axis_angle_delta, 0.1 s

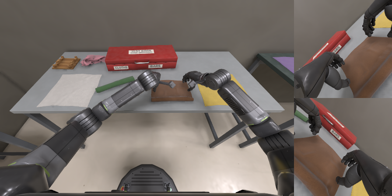R 580 -249 921, 23 6 -97, 94 26 24, 50, tips 15 15 124, 21 79 126, 4 79 125, -13 80 122, -28 82 109. L 574 -56 921, 23 -5 -97, -94 25 -23, 50, tips 15 -14 124, 21 -79 125, 4 -80 125, -13 -80 122, -28 -82 109. Base. Head 0 49. Camera 85 -2 1395, 64 0 -77, 0 -100 0

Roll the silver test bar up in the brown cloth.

right position: 0.1 0.0 0.9; rotation: 0.09 -1.00 -0.02 0.3; thumb: 0.0 0.0 0.0; index: 0.0 0.0 0.0; middle: 0.0 0.0 0.0; ring: 0.0 0.0 0.0; little: 0.1 0.0 0.0
left position: 0.1 0.1 0.9; rotation: -0.58 -0.81 -0.11 0.2; gripper: 5.0; thumb: 0.0 0.0 0.0; index: 0.0 0.0 0.0; middle: 0.0 0.0 0.0; ring: 0.0 0.0 0.0; little: 0.0 0.0 0.0
base: 0.0 0.0 0.0
